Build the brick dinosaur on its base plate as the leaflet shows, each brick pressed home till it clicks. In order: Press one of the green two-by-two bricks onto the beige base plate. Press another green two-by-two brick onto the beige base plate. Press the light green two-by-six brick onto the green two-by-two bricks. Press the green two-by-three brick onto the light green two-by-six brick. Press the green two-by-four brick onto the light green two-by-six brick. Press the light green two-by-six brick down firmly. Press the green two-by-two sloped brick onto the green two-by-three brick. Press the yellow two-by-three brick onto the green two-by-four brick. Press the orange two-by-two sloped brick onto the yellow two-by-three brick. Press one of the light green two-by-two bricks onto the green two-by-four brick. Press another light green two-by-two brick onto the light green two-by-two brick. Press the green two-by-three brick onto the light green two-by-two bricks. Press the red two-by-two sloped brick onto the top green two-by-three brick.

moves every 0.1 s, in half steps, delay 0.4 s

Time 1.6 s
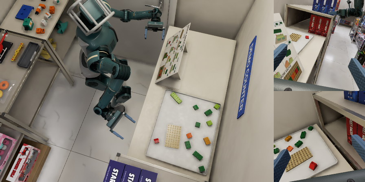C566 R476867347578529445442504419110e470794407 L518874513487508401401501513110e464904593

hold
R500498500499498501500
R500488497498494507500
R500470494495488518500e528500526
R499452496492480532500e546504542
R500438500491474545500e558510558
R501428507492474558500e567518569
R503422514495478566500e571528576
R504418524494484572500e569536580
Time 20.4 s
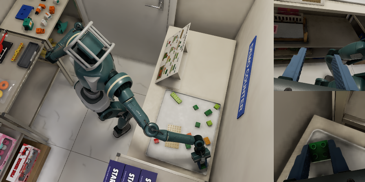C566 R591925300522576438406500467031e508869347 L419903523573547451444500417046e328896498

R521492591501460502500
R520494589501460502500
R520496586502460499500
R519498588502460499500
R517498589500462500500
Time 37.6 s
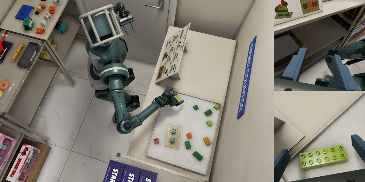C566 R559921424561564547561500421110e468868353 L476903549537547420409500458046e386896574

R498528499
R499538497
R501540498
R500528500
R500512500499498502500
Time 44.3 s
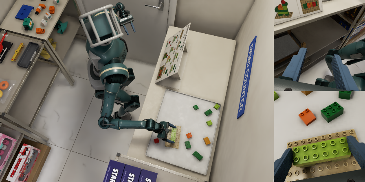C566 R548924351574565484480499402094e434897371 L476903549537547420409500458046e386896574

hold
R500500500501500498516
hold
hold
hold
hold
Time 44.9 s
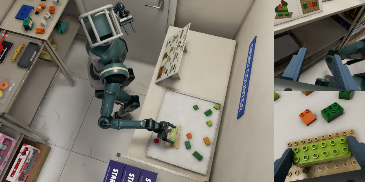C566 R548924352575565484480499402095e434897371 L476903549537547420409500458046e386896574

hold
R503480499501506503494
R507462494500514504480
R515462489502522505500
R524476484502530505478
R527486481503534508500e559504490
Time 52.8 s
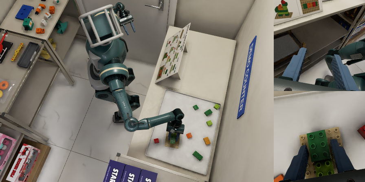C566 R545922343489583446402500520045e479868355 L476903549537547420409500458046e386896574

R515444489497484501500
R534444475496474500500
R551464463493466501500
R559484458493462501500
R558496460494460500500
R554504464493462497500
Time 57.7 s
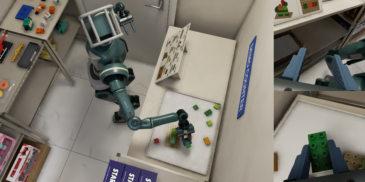C566 R567914335517570431403501476031e483870358 L476903549537547420409500458046e386896574

R446508555500532500500e510492502
R457514545502526501500e510492502
R474512526e508494501
R492504509
R499502502500502500500
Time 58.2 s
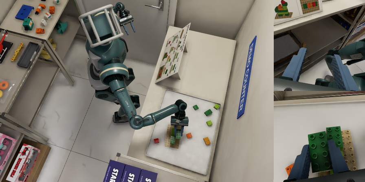C566 R552912350493570429401501510031e486869359 L476903549537547420409500458046e386896574

hold
hold
R502508501
R501518503
R499524502e504498502
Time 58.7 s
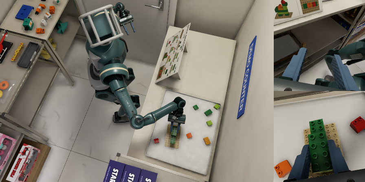C566 R547914355486571431402500520031e488868359 L476903549537547420409500458046e386896574

R500522500e503492499
R501520498
R501520498
R498512499
R498504499
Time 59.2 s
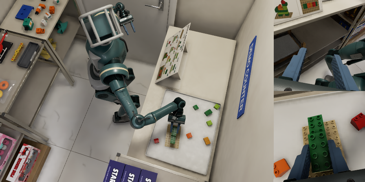C566 R548918355486571431402500520031e488868360 L476903549537547420409500458046e386896574

hold
R500502500502500501500
hold
hold
R500510500
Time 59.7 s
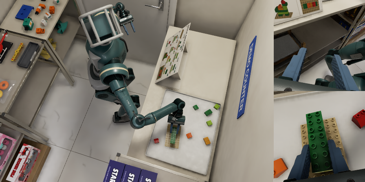C566 R548921355487571431402500519031e488869360 L476903549537547420409500458046e386896574

R500518500504500500500
R499524502
R501528503506498500500
R501530503506498500500
R501534503509500499500
R501534503
R501530503
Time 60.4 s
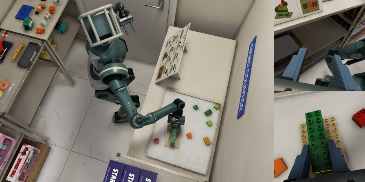C566 R548921355487571431402501519031e488869360 L476903549537547420409500458046e386896574

R500510500501498503500
R500496500497498503500
R500494500
R498494499
hold
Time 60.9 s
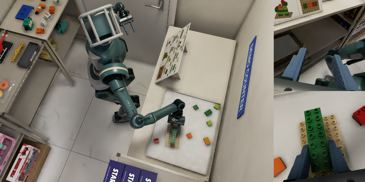C566 R548923355487573432402501520031e488869360 L476903549537547420409500458046e386896574

hold
hold
R500498500498500499515
hold
hold
hold
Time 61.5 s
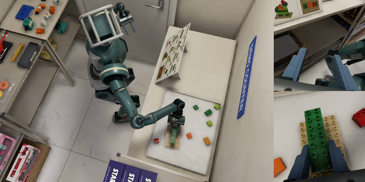C566 R547922355487572431402500519031e488869360 L476903549537547420409500458046e386896574

hold
hold
R504478502502494501500
R509458504502486501500
R519454512500474500500
R527466522500466500500
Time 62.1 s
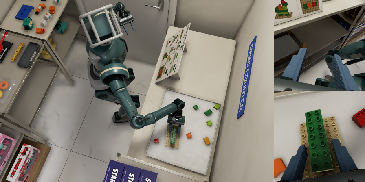C566 R547922355487571431402500519046e488869360 L476903549537547420409500458046e386896574

R532478527500464500500
R533486529500462500500
R531494528500462500500
R532496527500462500500
R532498527500462500500
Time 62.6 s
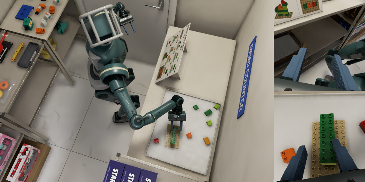C566 R553912359504571430400500495046e487865358 L476903549537547420409500458046e386896574

R530500526500462500500
R530502526500462500500
R528502527500464500500
R528504527500464500500
R526504526500462500500
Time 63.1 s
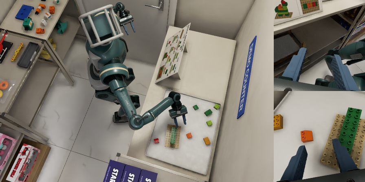C566 R561911366526571435407500464046e486864358 L476903549537547420409500458046e386896574

R527504524500462500500
R526504526501462498500
R527506529503462499500
R525506528500462500500
R524506525500464500500
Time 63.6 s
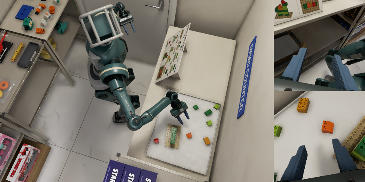C566 R568911373546571447425500434046e484862356 L476903549537547420409500458046e386896574

R523506527500464500500
R523506527500462500500
R523506527500462500500
R523508527502462501500
R524508530502462501500
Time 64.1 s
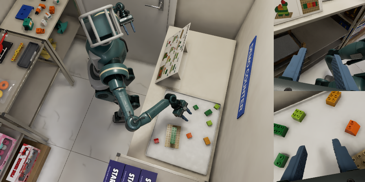C566 R575913381563571468455500411046e481860355 L476903549537547420409500458046e386896574

R524508530500462500500
R524510532501464498500
R524510532501462498500
R524510532500462500500
R524512532500462500500
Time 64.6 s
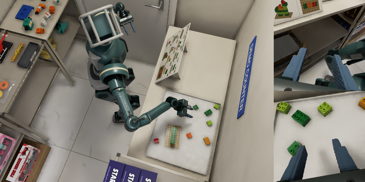C566 R581915388569571490486500401046e481859354 L476903549537547420409500458046e386896574

R525516534500462500500
R525518534500462500500
R525520534500464500500e528512516
R522522531500468500500
R516522524500476500500
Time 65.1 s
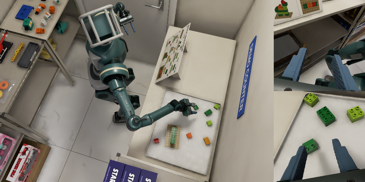C566 R587918397569571515520500402046e483861356 L476903549537547420409500458046e386896574

R508514512500486500500
R503504503
hold
hold
R497518501
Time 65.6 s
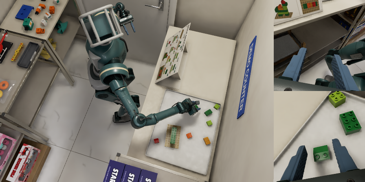C566 R593923405562571533546501411046e490865360 L476903549537547420409500458046e386896574

R497536501500502500500
R497544501
R499538502
R500522500
hold
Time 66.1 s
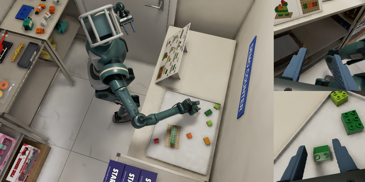C566 R593926405562571534547500412046e490866360 L476903549537547420409500458046e386896574

R500500500
R500500500498500499460
R500500500500500500460
R500500500500500500460
hold
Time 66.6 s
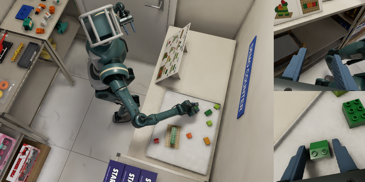C566 R593932405562571533546501411046e491869362 L476903549537547420409500458046e386896574

hold
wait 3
R498476495500508500500
R494456489500518500500
R487450475500528500500
R480460465500532500500
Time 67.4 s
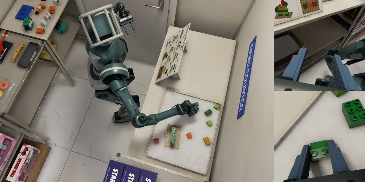C566 R593932405563571533546500411031e491869362 L476903549537547420409500458046e386896574

R476468459500536500500
R476474459500538500500
R478480460500538500500
R478484460502538501500
R477486462502538501500
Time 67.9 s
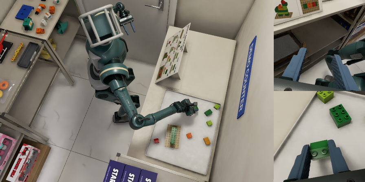C566 R590923400568571521530500405031e487864358 L476903549537547420409500458046e386896574

R475486461500538500500
R475488461500538500500
R477490462500538500500
R476492464499538502500
R475492466499536502500
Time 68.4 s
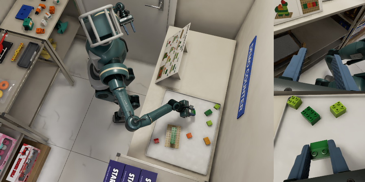C566 R584918389570571497495501400031e481860355 L476903549537547420409500458046e386896574

R475492466500536500500
R475492466500536500500
R475492466500538500500
R475494466500538500500
R473494467499536502500
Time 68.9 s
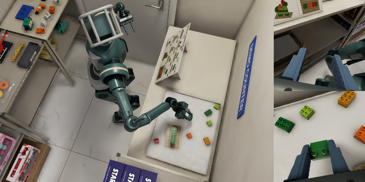C566 R576915378564571471458500409031e480859354 L476903549537547420409500458046e386896574

R473494467499536502500
R473494467500538500500
R473496467500538500500
R471496466500538500500e509500504
R471496466500536500500e506494500
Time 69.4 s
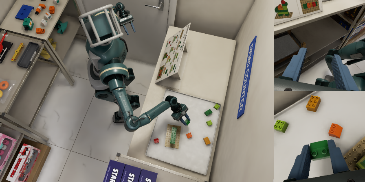C566 R570913370552571453432500426031e480859354 L476903549537547420409500458046e386896574

R471496466500536500500e506502502
R469496465500538500500e504502502
R468498463499538502500e506500502
R468496463499536502500e504500502
R467498464500536500500
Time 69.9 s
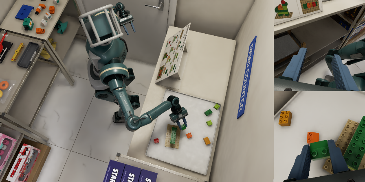C566 R563912361533571438411501454031e482860355 L476903549537547420409500458046e386896574

R464498461500538500500
R461500458500538500500
R461502458500536500500
R464508461500530500500
R472512469500522500500
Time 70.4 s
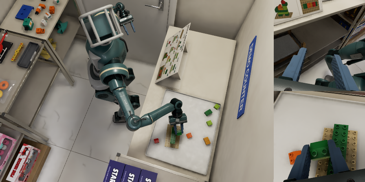C566 R554911351509572431401500487031e483860355 L476903549537547420409500458046e386896574

R484508482500512500500
R495502496500504500500
hold
hold
R502508501498500499500
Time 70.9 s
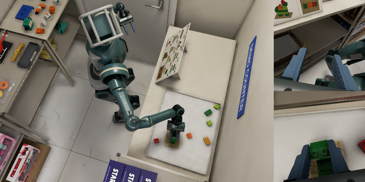C566 R545912340489572431401500517031e481859354 L476903549537547420409500458046e386896574

R502514501
R500518500
R500516500
hold
hold
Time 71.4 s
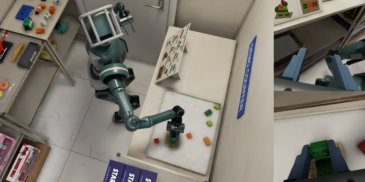C566 R545914340487571431402501519031e481859354 L476903549537547420409500458046e386896574

R500512500503500499500
R500522500504500500500
R501530503
R501530503506498500500
R501532503
R501528503
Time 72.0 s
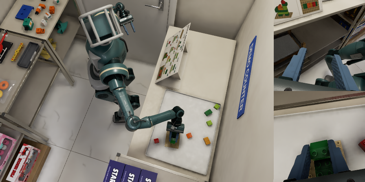C566 R545916340488571431402501519031e482860355 L476903549537547420409500458046e386896574

R499518502504498502500
R500506500499498502500
R500502500
hold
hold
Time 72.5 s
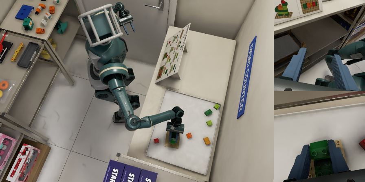C566 R545917340488572431402502519031e482861355 L476903549537547420409500458046e386896574

R500502500502500501515
hold
hold
hold
hold
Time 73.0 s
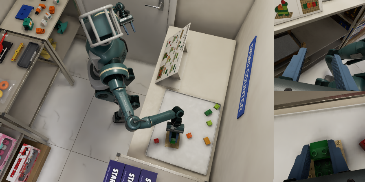C566 R545917340488571431402501518031e482860355 L476903549537547420409500458046e386896574

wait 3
R500478500
R500454500
R500446500
R500454500
R500472500
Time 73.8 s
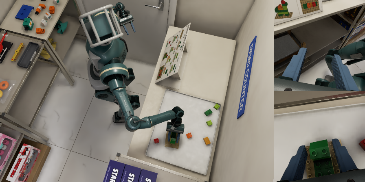C566 R545917340488572432402501518046e482860355 L476903549537547420409500458046e386896574

hold
hold
hold
hold
B500500501
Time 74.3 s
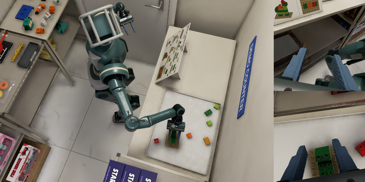C566 R545906340488572432402501518046e480857354 L476903549537547420409500458046e386896574

B499499510
B498499526
B496498544
B495498556
B495497562
B496497562
B496498554
B497498541
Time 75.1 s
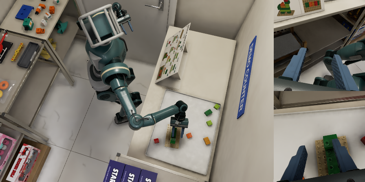C566 R554906347493572431401501511046e488857357 L471903551542547423412500452046e378896570

B498499523
hold
hold
hold
hold
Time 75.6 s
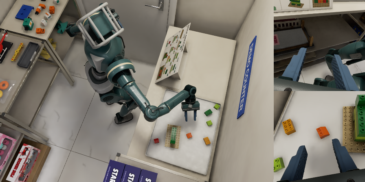C566 R576906374507572431400501491046e511857370 L453903556557547433424500435046e359896556

hold
R518492478500496500500
R538488454502494501500
R553498432503490500500
R564518423504486501500
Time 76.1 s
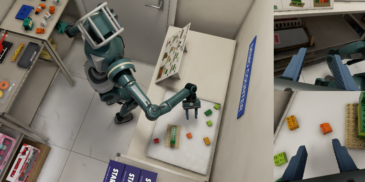C566 R577906375508572431401501490046e512857370 L452903556558547434425500434046e358896555

R567530418504484501500
R566540423503482500500
R564550426503482500500
R557558431503484500500
R542560449503486500500
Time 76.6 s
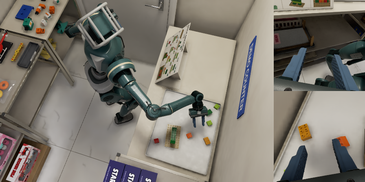C566 R590907360512574433402500481046e512857371 L452903556558547434425500434046e358896555

R527554470503490500500
R513534487
hold
hold
hold
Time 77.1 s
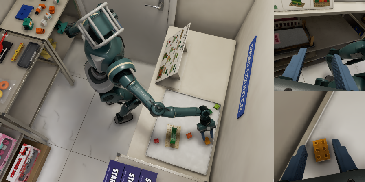C566 R604921343521576438405500468046e518864378 L452903556558547434425500434046e358896555

R500518497
R498536496
R500546497
R498540499
R500522500
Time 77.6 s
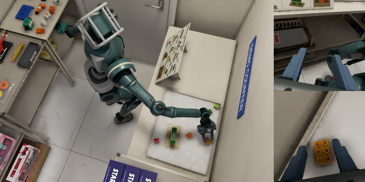C566 R605924342522576438405500467046e520866380 L452903556558547434425500434046e358896555

R500506500498500499500
R500500500
R500500500500500500460
R500500500500500500460
R500500500500500500460
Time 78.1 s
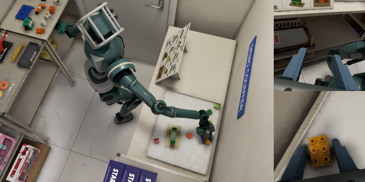C566 R605933341522576438405500467046e521870383 L452903556558547434425500434046e358896555

R500500500500500500466
hold
hold
hold
hold
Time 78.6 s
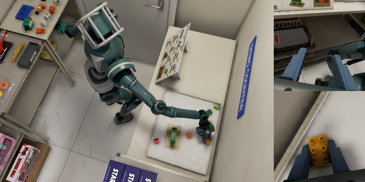C566 R605933341522575438405501467031e521870383 L452903556558547434425500434046e358896555

R494472501500504500500
R483444502500508500500
R459430503500512500500
R434436508500518500500
R417444509502522501500
R407454512502526501500
R402464512502528501500
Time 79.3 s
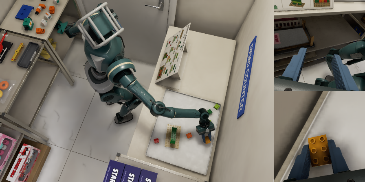C566 R602925342520575437404501471031e519867380 L452903556558547434425500434046e358896555

R399472513502528501500
R397476511500528500500
R396482513499528502500
R395488514502526501500
R399494513502522501500e456442490
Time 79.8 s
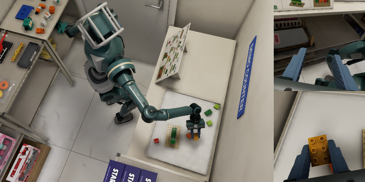C566 R579912345506576435400501492031e506851366 L452903556558547434425500434046e358896555

R416502511502518501500
R438512509502514501500
R468510505
R489504501
hold
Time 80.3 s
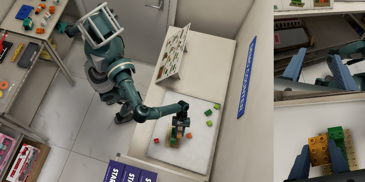C566 R552908348492575435401501513031e495833361 L452903556558547434425500434046e358896555

hold
R502508501
R503516505
R502522504499502502500
R500522500
R500522497500500500500
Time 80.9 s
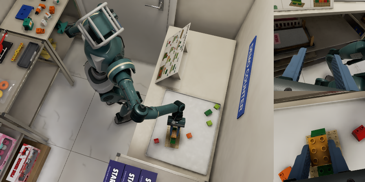C566 R546910349489576436402501518031e492830361 L452903556558547434425500434046e358896555

R500518497
R500512500
hold
hold
R499504502
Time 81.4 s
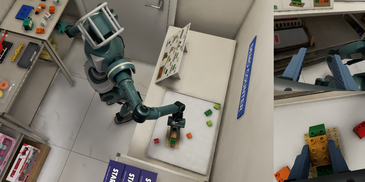C566 R547915349488575435402500518031e494833361 L452903556558547434425500434046e358896555

R497504503
hold
hold
R502512501503500500500
R502520501506500499500
R502528501
